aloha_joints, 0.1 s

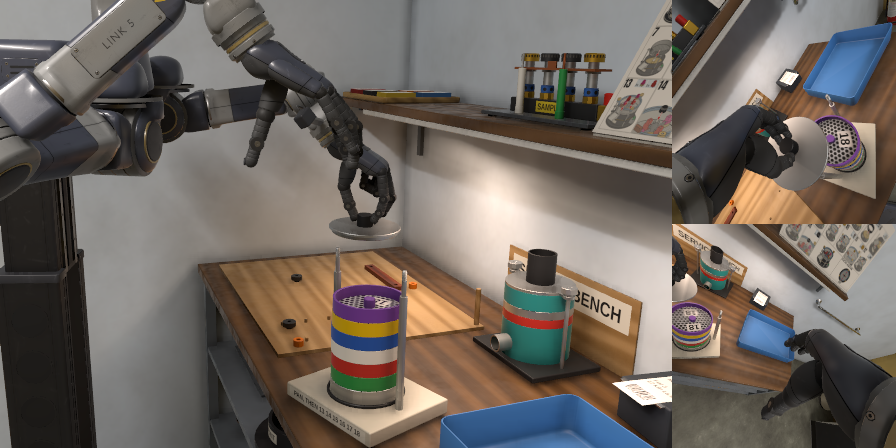R joints 103 97 -46 102 104 -94 7, 340 -432 473, 0 0 -100, 100 0 0, 96, tips 15 -12 123, 21 106 124, 4 106 125, -13 107 122, -28 104 102. L joints 2 99 -85 91 64 -85 74, 463 -109 329, 0 0 -100, -96 28 0, 19, tips 14 -31 123, 24 -66 125, 5 -64 125, -10 -43 56, -22 -42 51. Torso joints 668. Base. Camera 307 -1238 589, 9 97 -24, 100 -9 2
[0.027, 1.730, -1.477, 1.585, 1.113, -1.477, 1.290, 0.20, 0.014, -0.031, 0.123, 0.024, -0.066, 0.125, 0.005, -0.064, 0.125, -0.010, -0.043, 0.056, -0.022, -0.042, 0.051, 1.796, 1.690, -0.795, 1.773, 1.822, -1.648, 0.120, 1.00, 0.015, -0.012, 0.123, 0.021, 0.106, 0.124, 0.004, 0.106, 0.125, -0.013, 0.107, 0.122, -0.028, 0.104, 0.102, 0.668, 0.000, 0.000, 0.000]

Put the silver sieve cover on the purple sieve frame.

[-0.155, 1.702, -1.544, 1.423, 1.058, -1.517, 1.425, 0.04, 0.017, -0.055, 0.114, 0.022, -0.052, 0.121, 0.005, -0.053, 0.120, -0.010, -0.043, 0.056, -0.022, -0.042, 0.051, 1.795, 1.692, -0.793, 1.774, 1.824, -1.648, 0.124, 1.00, 0.015, -0.012, 0.123, 0.021, 0.106, 0.124, 0.004, 0.106, 0.125, -0.013, 0.107, 0.122, -0.028, 0.104, 0.102, 0.667, 0.000, 0.000, 0.000]
